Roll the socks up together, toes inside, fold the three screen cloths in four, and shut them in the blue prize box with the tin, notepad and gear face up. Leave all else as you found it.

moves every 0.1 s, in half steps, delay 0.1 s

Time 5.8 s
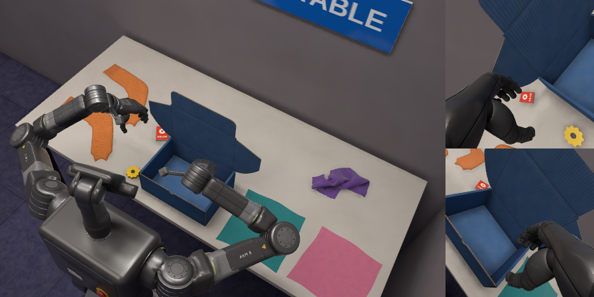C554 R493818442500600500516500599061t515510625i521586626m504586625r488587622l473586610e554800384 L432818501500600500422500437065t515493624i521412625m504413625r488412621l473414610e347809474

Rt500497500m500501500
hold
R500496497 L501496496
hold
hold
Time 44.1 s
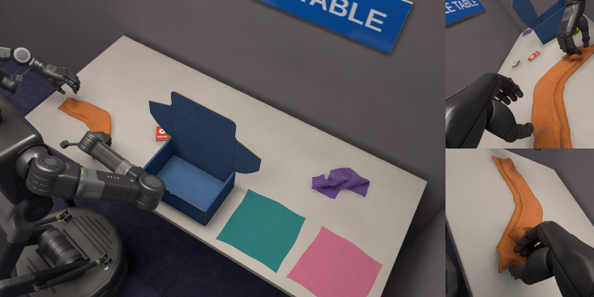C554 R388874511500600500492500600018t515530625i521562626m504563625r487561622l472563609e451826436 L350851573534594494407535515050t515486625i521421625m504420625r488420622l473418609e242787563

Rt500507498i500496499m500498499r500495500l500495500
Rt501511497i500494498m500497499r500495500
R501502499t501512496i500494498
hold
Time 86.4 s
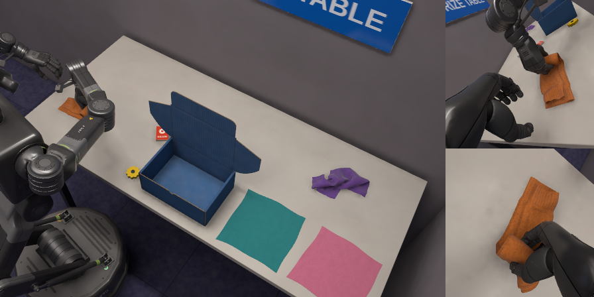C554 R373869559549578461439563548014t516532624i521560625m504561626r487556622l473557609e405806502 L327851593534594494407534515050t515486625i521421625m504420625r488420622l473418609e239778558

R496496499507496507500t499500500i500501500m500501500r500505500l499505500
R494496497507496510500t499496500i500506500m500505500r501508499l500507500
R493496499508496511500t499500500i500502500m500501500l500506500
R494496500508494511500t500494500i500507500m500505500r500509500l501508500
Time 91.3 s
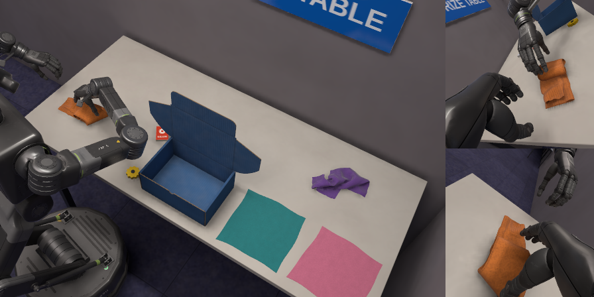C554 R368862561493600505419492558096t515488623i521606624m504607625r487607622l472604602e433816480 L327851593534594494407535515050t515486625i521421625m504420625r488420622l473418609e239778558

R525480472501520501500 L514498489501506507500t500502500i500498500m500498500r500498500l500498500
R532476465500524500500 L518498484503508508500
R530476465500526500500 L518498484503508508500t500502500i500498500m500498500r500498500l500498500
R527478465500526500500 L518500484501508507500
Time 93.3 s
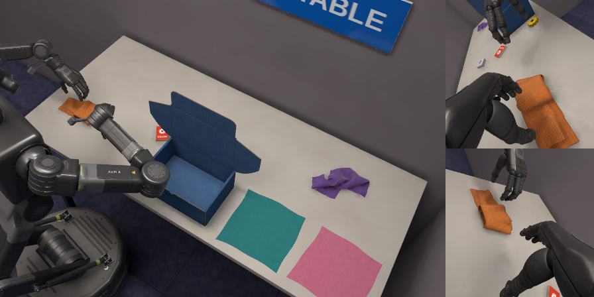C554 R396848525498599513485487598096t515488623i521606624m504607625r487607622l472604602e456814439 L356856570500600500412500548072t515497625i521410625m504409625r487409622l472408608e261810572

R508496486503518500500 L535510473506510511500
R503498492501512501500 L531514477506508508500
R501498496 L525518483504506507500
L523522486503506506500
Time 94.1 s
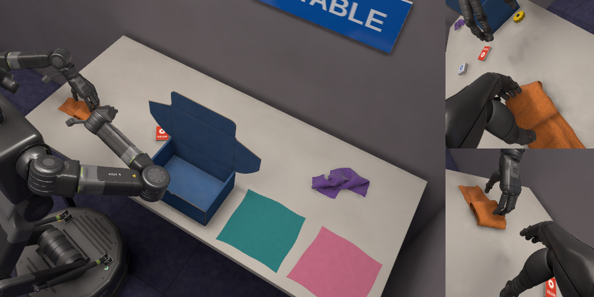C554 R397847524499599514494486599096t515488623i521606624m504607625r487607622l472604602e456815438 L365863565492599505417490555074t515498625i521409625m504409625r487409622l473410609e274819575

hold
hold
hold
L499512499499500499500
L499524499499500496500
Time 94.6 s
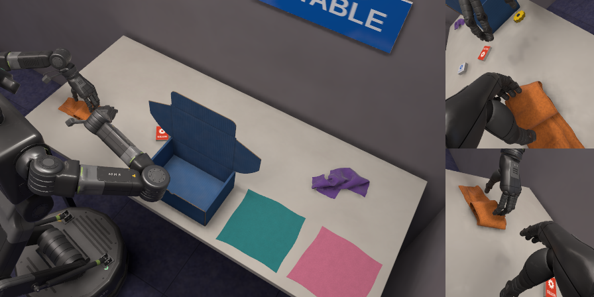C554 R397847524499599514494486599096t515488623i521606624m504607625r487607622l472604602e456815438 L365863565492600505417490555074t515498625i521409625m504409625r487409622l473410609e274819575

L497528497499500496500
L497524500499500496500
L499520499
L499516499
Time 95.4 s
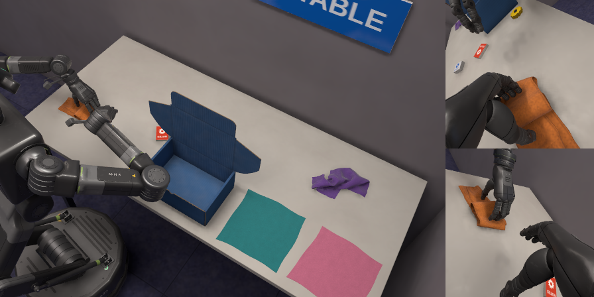C554 R397847524499599514494486599096t515488623i521606624m504607625r487607622l472604602e456815438 L365871564495600504417493555074t515498625i521409625m504409625r487409622l473410609e272821573

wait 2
Lt500501500i500501500l499498500
L499500501t501500500r500504500l499500500
Lt501495500i500503500m500502500r500506500l499503500
L496498501t500499500r500501500l500501500
L496498501t500496500i500505500m500505500r500504500l500502500
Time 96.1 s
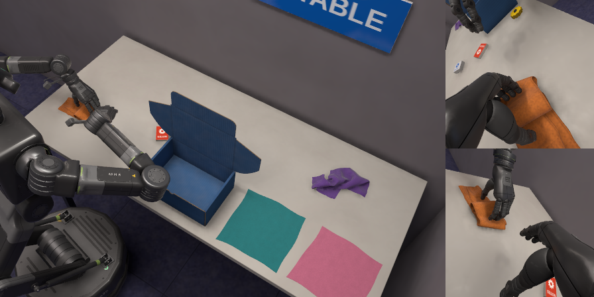C554 R397847524499599514494486599096t515488623i521606624m504607625r487607622l472604602e456815438 L365871565495600504417494555071t515496625i521410625m504410625r487413622l472412609e272821573

L494498503t500496500i500505500m500505500r500503500
L494498503t500497500i500505500m500505500r500505500l500504500
L496498501t500497500i500505500m500505500
L496498501t500496500i500505500m500505500r500505500l500504500
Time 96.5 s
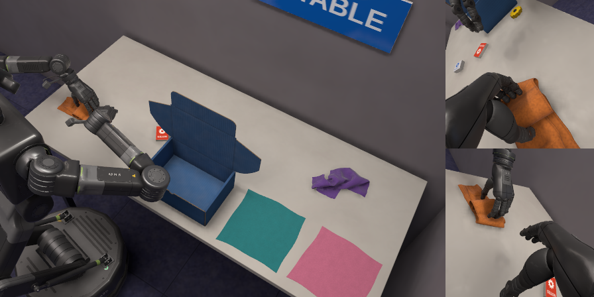C554 R397847524499599514494486599096t515488623i521606624m504607625r487607622l472604602e456815438 L363871565495600504417493555062t515493625i521416625m504415625r487416622l473415609e271820573

L496498501i500504500m500505500
L496498501t500496500i500505500m500505500r500505500l500504500
L497498500t500496500m500504500
L496498501t500496500i500505500m500505500r500504500l500505500
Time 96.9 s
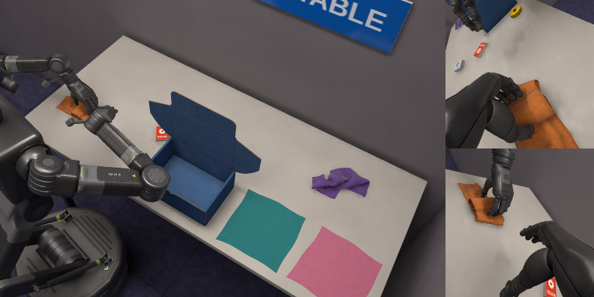C554 R397847524499599514494486599096t515488623i521606624m504607625r487607622l472604602e456815438 L363871566495600504417493555052t515488625i521421625m504421625r487422622l473419609e270820573

L496498501t500496500i500504500m500504500
L496498501t500496500i500505500m500505500r500505500l500505500
L496498501t500495500
L496498501t500495500
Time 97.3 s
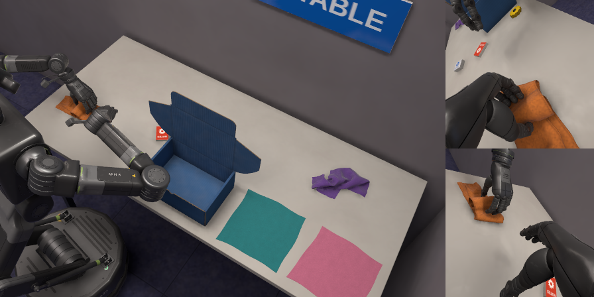C554 R397847524499599514494486599096t515488623i521606624m504607625r487607622l472604602e456815438 L362871567495600504417493555042t515483625i521427625m504426625r487426622l473425609e269820573

Lt500499500r500502500l500502500
Lt500495499i500503500m500502500r500506500l500506500
Lt500490498i500506499m500504499
Lt500488498i500507499m500504499l500504500
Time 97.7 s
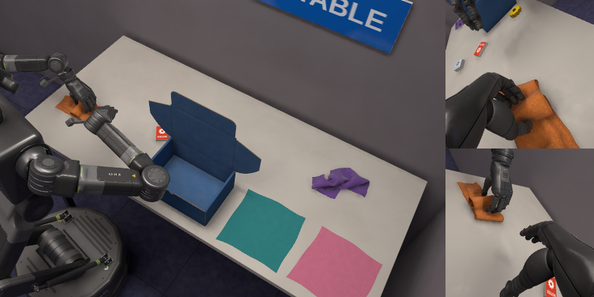C554 R397847524499599514494486599096t515488623i521606624m504607625r487607622l472604602e456815438 L361871567495600504417493555035t515479624i521429625m504428625r487431622l472429609e269819573

Lt500493499m500503500r500503500l500503500
Lt500499500m500502500r500503500l500503500
Lm500502500r500503500l500504500
Lt500502500m500502500r500503500
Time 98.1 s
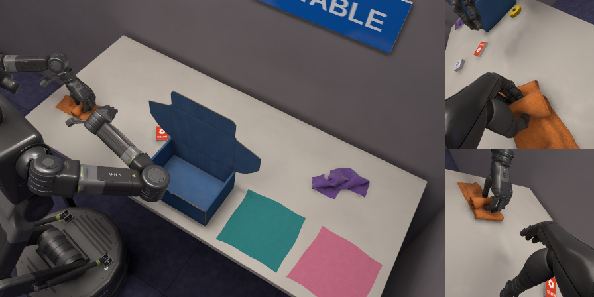C554 R397847524499599514494486599096t515488623i521606624m504607625r487607622l472604602e456815438 L361871567494600504417493555023t515471623i521435624m504432625r487436622l472434609e269819573

Lt500502501i500500501
Lt500502501l500501500
Lr500501500
Li500501500m500501500r500502500l500502500
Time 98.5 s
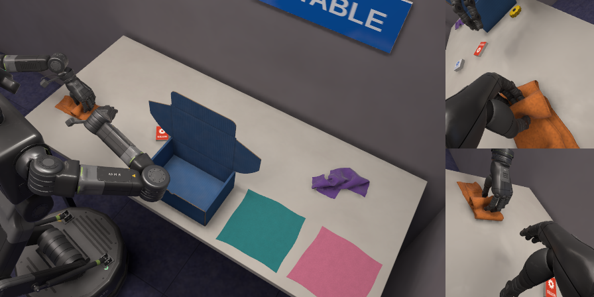C554 R397847524499599514494486599096t515488623i521606624m504607625r487607622l472604602e456815438 L361871567494600504417493555024t515474624i521435625m504434625r487439622l472438609e269819573

hold
Li500500499r500500499l500499500
L499500499i500499500r500496500l500496500
L497502500i500498500m500499500r500494500l500493500
Lr500494500
hold
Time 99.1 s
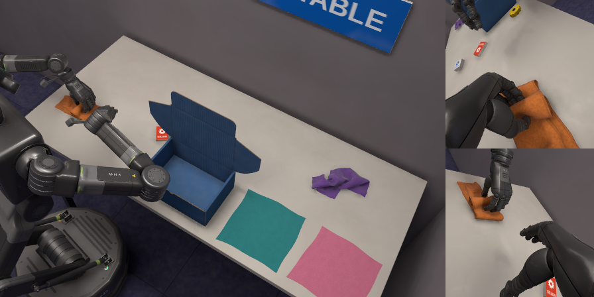C554 R397847524499599514494486599096t515488623i521606624m504607625r487607622l472604602e456815438 L361871567494600504417493555026t515474624i521434625m504433625r487434622l472431609e269819573

Lt500498500i500501500m500501500r500501500l500501500
L500500500t500497500m500500501r500505500l500505500
Lt500493499i500503500m500501500
L499500499t501489497i500505499m500503499r500504500l500504500
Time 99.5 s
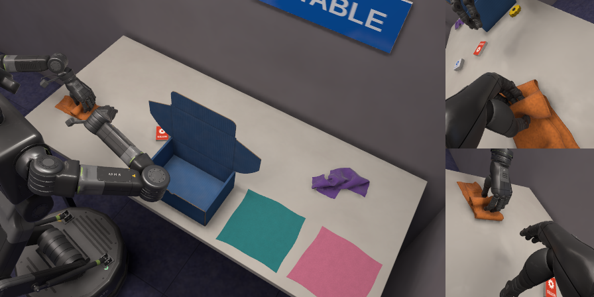C554 R397847524499599514494486599096t515488623i521606624m504607625r487607622l472604602e456815438 L361871567494600504417493555022t515471624i521434625m504433625r487437622l472435609e269819572

Lt501489498i500505499m500504499
L499500499t501493498i500504499r500502500l500502500
Lt500495499i500504499
Lm500503500r500502500l500502500
hold
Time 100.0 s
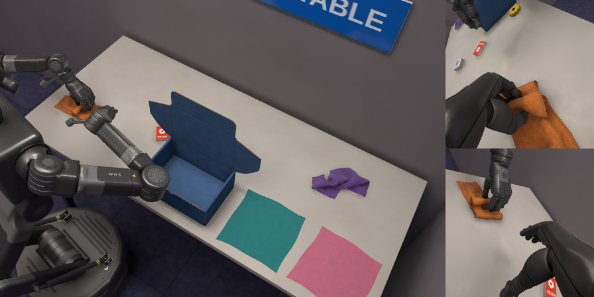C554 R397847524499599514494486599096t515488623i521606624m504607625r487607622l472604602e456815438 L361872567495600504417493555011t515463623i521438625m504437625r487440622l472438609e269819572

Lt501495498i499504499r500502500
Lm500503499l500501500
Li500504499l500501500
Lt500495499r500501500
Li500504499
hold
Ll500501500
Lt501494498i500505499r500501500
hold
L499500499
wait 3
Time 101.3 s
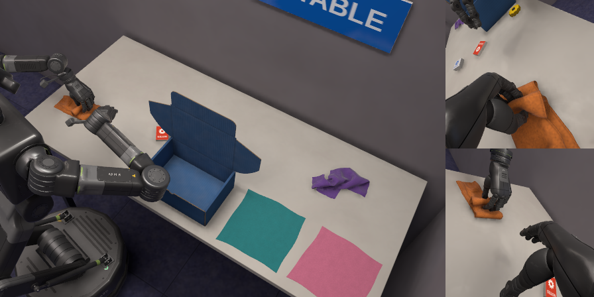C554 R397847524499599514494486599096t515488623i521606624m504607625r487607622l472604602e456815438 L361872567495600504417493555010t516463623i521439625m504438625r487442622l472441609e269819572

L500488500494500492500
L500478500489500483500
L500474500484500479500
L501476496484500479500
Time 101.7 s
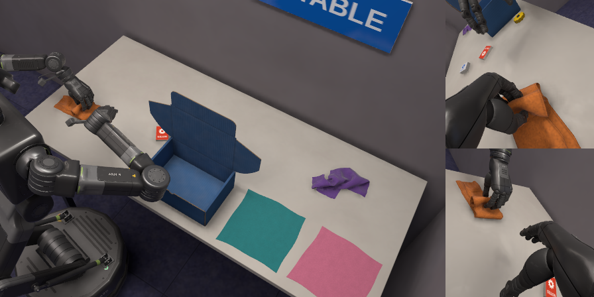C554 R397847524499599514494486599096t515488623i521606624m504607625r487607622l472604602e456815438 L361868567504600497417505555009t516462623i521439625m504438625r487442622l472441609e265818571

L504480496486500477500
L504484496486500477500
L507488496487500479500
L510492493486500480500
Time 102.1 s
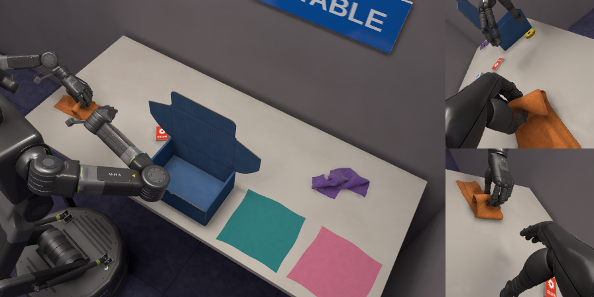C554 R397847524499599514494486599096t515488623i521606624m504607625r487607622l472604602e456815438 L362865566520597487419523554009t516462622i521439625m504438625r487442622l472441609e261818569

L513494490486500480500
L517494489486500480500
L518494487486500480500
L518494487487500479500e501518490
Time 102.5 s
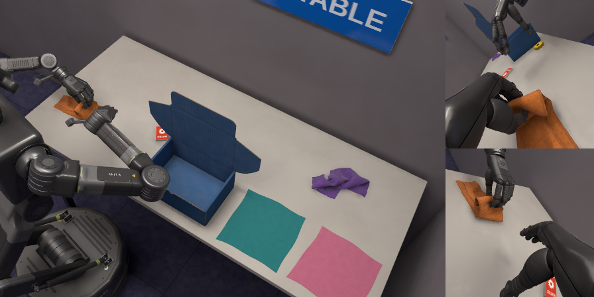C554 R397847524499599514494486599096t515488623i521606624m504607625r487607622l472604602e456815438 L366864564533592478423540551009t516462622i521439625m504438625r487442622l472441609e261822567

L518498487487500479500
L517498489486500480500
L514502489489500483500
L514504489490500484500
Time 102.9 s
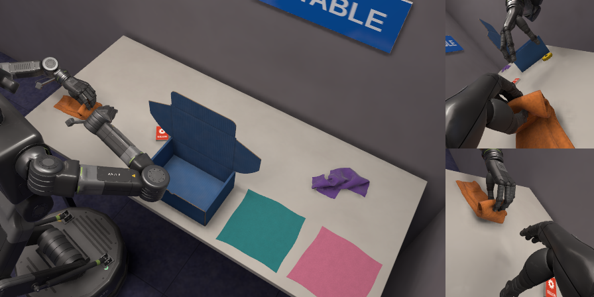C554 R397847524499599514494486599096t515488623i521606624m504607625r487607622l472604602e456815438 L370864562545584470430555546009t516462622i521439625m504438625r487442622l472441609e261827564

L514506489492500486500
L514510489490500484500
L514514492492500486500
L513518490490500487500
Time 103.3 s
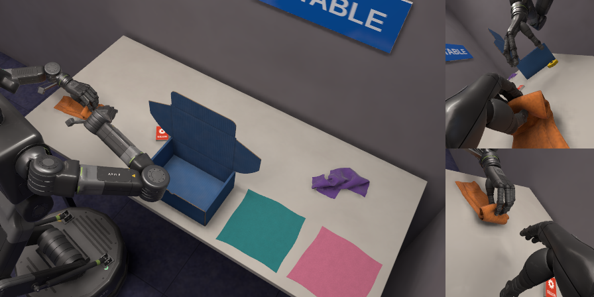C554 R397847524499599514494486599096t515488623i521606624m504607625r487607622l472604602e456815438 L373866560554576465436564542009t516462622i521439625m504438625r487442622l472441609e264834561

L513518490490500487500
L511518492492498486500
L508512494
L503504497
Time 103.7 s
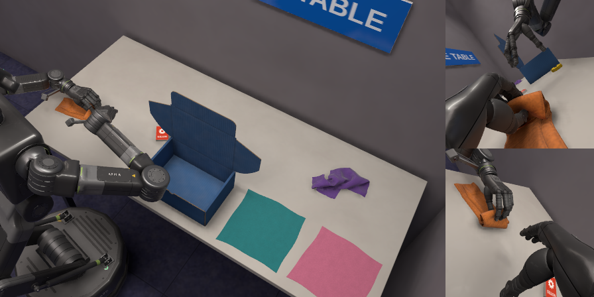C554 R397847524499599514494486599096t515488623i521606624m504607625r487607622l472604602e456815438 L375869558560569461442572538009t516462622i521439625m504438625r487442622l472441609e266840557

hold
hold
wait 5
L499498499503502506500
L497496500507502513500t500498500i500503499m500501500r500499500l500499500
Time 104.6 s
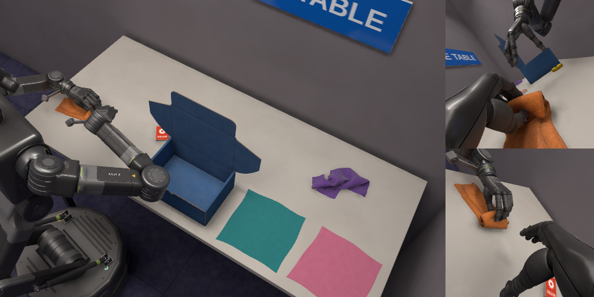C554 R397847524499599514494486599096t515488623i521606624m504607625r487607622l472604602e456815438 L375869558560570461442572538009t516462622i521439625m504438625r487442622l472441609e266839558

L497496503511500517500t500505501i500499500m500498500r500495500l500494500
L494496503511500517500t499509502i500497500m500497500r500493500l500492500e493468524
L494496503510500516500t499513501i500492500m500493500r500491500l500491500
L494496503510500516500t500508501i500496500m500498500r500496500l500496500
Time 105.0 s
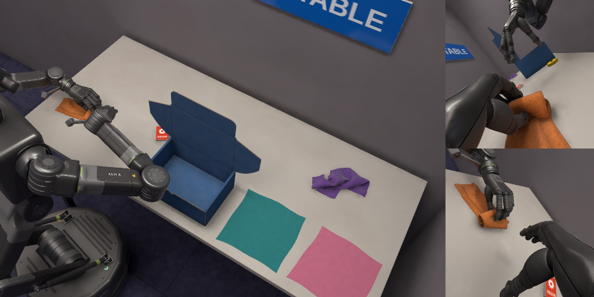C554 R397847524499599514494486599096t515488623i521606624m504607625r487607622l472604602e456815438 L374869559551579466434562543018t515469624i521436625m504435625r487436622l472434609e265833562

L494496503511500517500t500508500i500493500m500494500r500493500l500493500
L494496503513500516500t500502500i500498500m500498500r500497500l500497500
L492496503510500513500t500506500i500494500m500493500r500493500l500493500
L492496503508498511500t500502500i500498500m500497500r500497500l500497500
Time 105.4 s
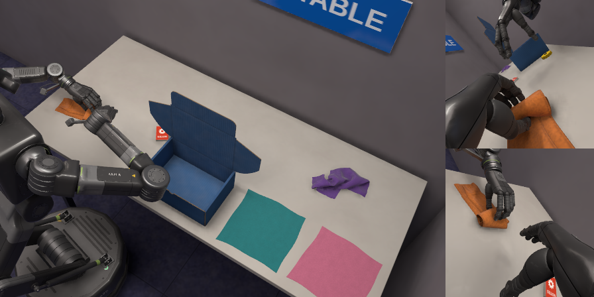C554 R397847524499599514494486599096t515488623i521606624m504607625r487607622l472604602e456815438 L372869560542586472428551548032t515477624i521430625m504430625r487430622l472427609e264829565

L490496504507498510500t500506500i500494500m500494500r500493500l500494500
L490496504507498510500t500502500i500498500m500498500r500497500l500498500
L490494504506498508500t500507500i500494500m500494500r500494500l500494500
L492494506507498510500t500503500i500498500m500498500r500498500l500498500
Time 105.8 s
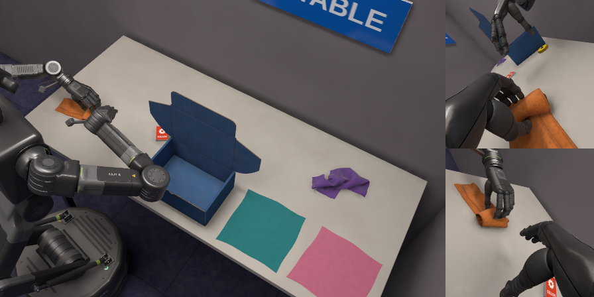C554 R397847524499599514494486599096t515488623i521606624m504607625r487607622l472604602e456815438 L370869561536590477424543549042t515482624i521425625m504424625r487423622l472422609e263825567

L490494504506498511500t500507500i500493500m500494500r500494500l500494500
L490494504506498511500t500502500i500498500m500498500r500498500l500498500
L490496504507498510500t500506500i500494500m500494500r500494500l501496500
L487496504506498508500t500502500i500498500m500498500r500498500l500498500
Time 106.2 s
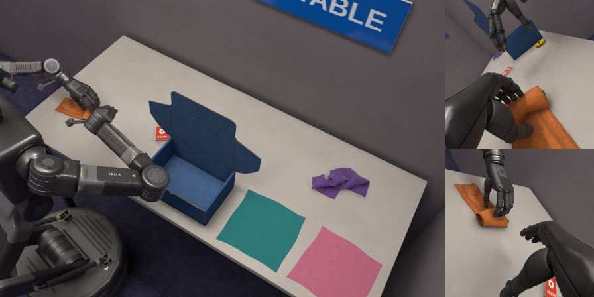C554 R397847524499599514494486599096t515488623i521606624m504607625r487607622l472604602e456815438 L368868563530594481420535549053t515487624i521419625m504419625r487419622l472417609e262822568

L487496504504498507500t501506500i500494500m500494500r500494500l500495500
L489498506503498506500t501502500i500498500m500498500r500499500l500498500
L489498506t500506500i500494500m500494500r500494499l500495499
L486498506503498503500t500502500i500498500m500499500r500498499l500498500
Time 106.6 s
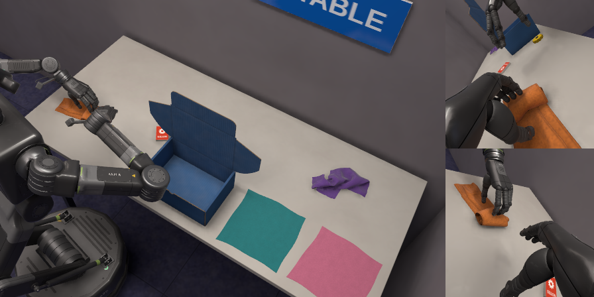C554 R397847524499599514494486599096t515488623i521606624m504607625r487607622l472604602e456815438 L365868564525595484418530549063t515492624i521414625m504414625r487414622l472412609e260819568

L486498506503498503500t500506500i500494500m500494500r500494500l500495498
L486498506503498503500t500502500i500498500m500498500r500498500l500499500
L486498506501498504500t500506500i500495500m500494500r500494500l500495498
L484498507501498504500t500502500i499498500m500498500r500498500l500498499
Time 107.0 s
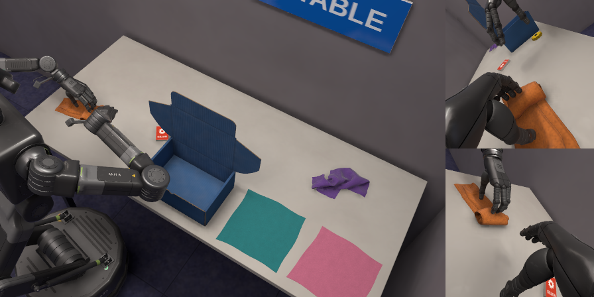C554 R397847524499599514494486599096t515488623i521606624m504607625r487607622l472604602e456815438 L362868566524596486417527548073t515497624i522409625m504409625r487409622l472407608e258817568

L484500507503498503500t500506500i499495500m500495500r500495500l500495498
L487500507503498503500t500504500i500496500
L492500503
L497498500
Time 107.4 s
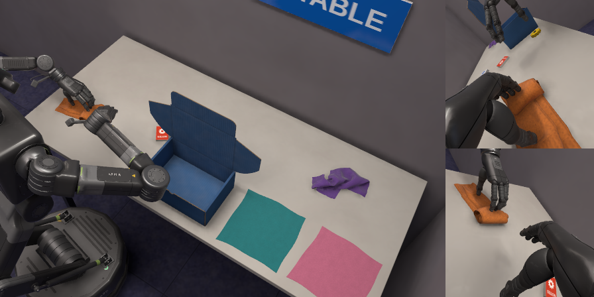C554 R397847524499599514494486599096t515488623i521606624m504607625r487607622l472604602e456815438 L359868568522597488416525548084t515503624i521404625m504404625r487403622l472402606e256815568

hold
hold
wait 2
R503496492t500503501i500497501m500496500r500497500l500498501 L501482499499500499500
R506494486t500506502i500498501m500499500r500494500l500496502 L503468497497498494500
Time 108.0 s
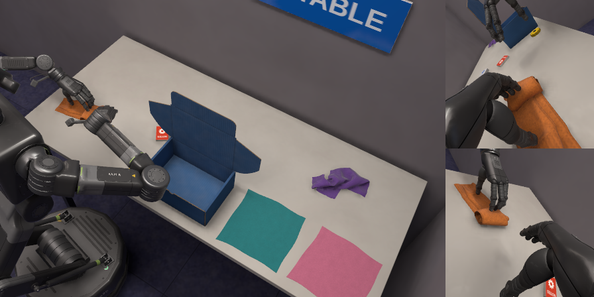C554 R397847523499599514494486599096t515488623i521606624m504606625r487607622l472604602e456815437 L359868568522597488416525547085t515503624i521403625m504404625r487403622l472402606e256815568

R506492483t500503501m500498500r500499500l500499500 L504462496496498490500
R503492480t500505501i500495501m500495500r500496500l500497502 L507468493496498490500e493484501
R500492477500496500500t500504500i500496500m500495500r500496500l500496502 L513472490493498490500
R500492477500492500500t500504500i500495500m500494500r500493500l500494503 L518476487493498487500
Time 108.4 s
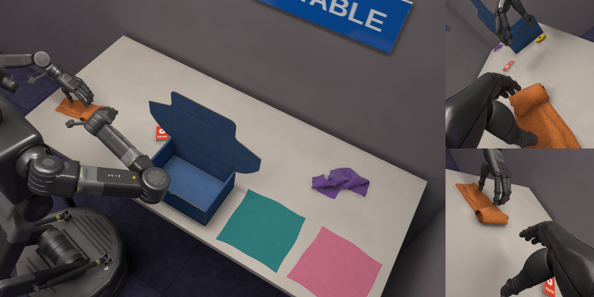C554 R398846520499599514493486599091t515494625i521599626m504601625r487601622l472601604e457814434 L360861567528595485417531545085t515503624i521403625m504404625r487403622l472402606e255812568

R499490476500488500500t500503500i500496499m500495500l500495502 L527480482492498486500
R497490475500488500500t500504500i500497498m500495500r500495500l500495502 L535482476492498486500
R494490472500488500500t500504500m500495500r500496500l500496502 L544484470492498486500
R493492473500490500500t500504500i500501499m500495500r500495500 L545488472494498486500
